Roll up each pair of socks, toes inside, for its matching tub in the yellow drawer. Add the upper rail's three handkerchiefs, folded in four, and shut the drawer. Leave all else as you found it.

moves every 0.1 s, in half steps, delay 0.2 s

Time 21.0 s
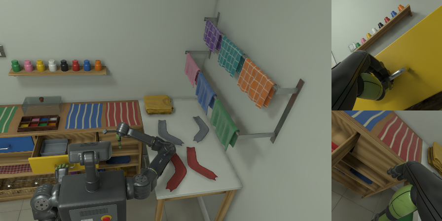C537 R449784537501600499480501598096t515488623i521606624m504606625r487607622l472604602e525764503 L366826512482542589507591459000t516456623i521448624m505451622r488447620l472442610e392830386

L503488484e499494485
L503488484e501494486
L503488484e501494486
L503488484e499496485
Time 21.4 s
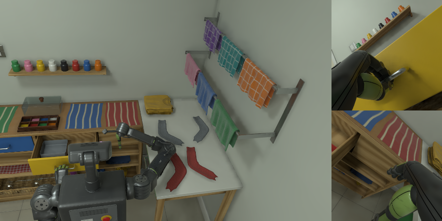C537 R449784537501600499480501598096t515488623i521606624m504606625r487607622l472604602e525764503 L366826509482542589507591459000t516456623i521449624m505451622r488447620l472442610e392829383

L503488484e499494485
L503488484e501494486
L503488484e501494486
L503488484e501494486
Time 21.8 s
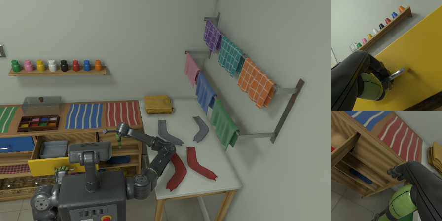C537 R449784537501600499480501598096t515488623i521606624m504606625r487607622l472604602e525764503 L367826507482542589507591459000t516456623i521449624m505451622r488447620l472442610e392828381

L503488484e501494486
L503488484e501494486
L503488484500498500500e501494486
L503488484e501494484
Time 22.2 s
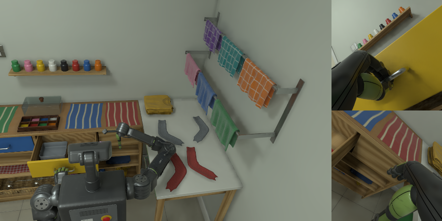C537 R449784537501600499480501598096t515488623i521606624m504606625r487607622l472604602e525764503 L367826505482542589507591459000t516456623i521449624m505451622r488447620l472442610e393827378

L505486478e504492482
L501496496
hold
L501496494500500500500r500501500
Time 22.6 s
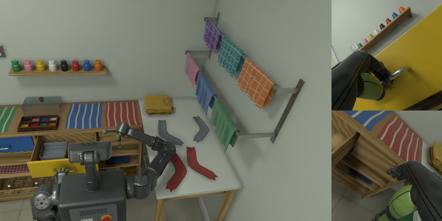C537 R449784537501600499480501598096t515488623i521606624m504606625r487607622l472604602e525764503 L367826504482543589507590458000t516456623i521448624m505450623r488446620l472442610e393826377

hold
Lr500502499
hold
L500498498500500500500
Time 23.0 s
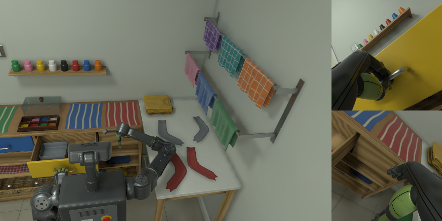C537 R449784537501600499480501598096t515488623i521606624m504606625r487607622l472604602e525764503 L367827504482542589507591459000t516455622i521448624m505451622r488447620l472442610e392827378

hold
Lt505466480r500501500
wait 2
L500498500500500500500r501502499
Lt505467480
Lt505468480i499516492m499505498
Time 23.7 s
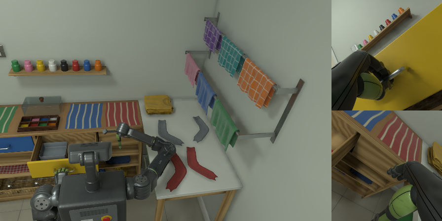C537 R449784537501600499480501598096t515488623i521606624m504606625r487607622l472604602e525764503 L367827504482542589506591459000t515455622i521448624m505451622r488447620l472442610e392827378

Li499515492r500501500
Lt503481489i501508496m500502499l500503499
Lt501499498i504502500m501500500r499500500l500501500
Lt500505499i504496501m500497500r500498500l500498500
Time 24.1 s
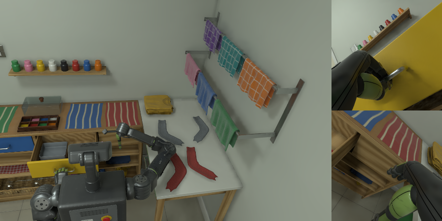C537 R449784536501600499480501598096t515488623i521606624m504606625r487607622l472604602e525764503 L367827505482541589505591459000t514455622i517447624m504451622r488448620l472442610e392827378

Lt499507499i502493501m500495500r500496500l501497500
Lt499511500i502489501m500490501r500491500l501493500
Lt500523502i501481501m500483502r500485501l500485500
Lt500519502m500484502l500488500
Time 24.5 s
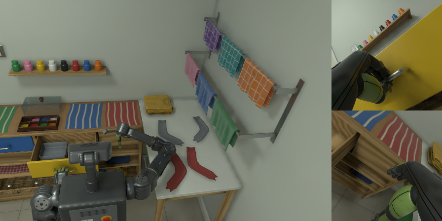C537 R449784536501600499480501598096t515488623i521606624m504606625r487607622l472604602e525764503 L367826505482541589506591459000t515460621i521443625m504448622r488446620l472441610e392827378

Lt500512502m500486502r500488501l500491499
Lt500504501i499497500r500492501l500495499
hold
Li499500500
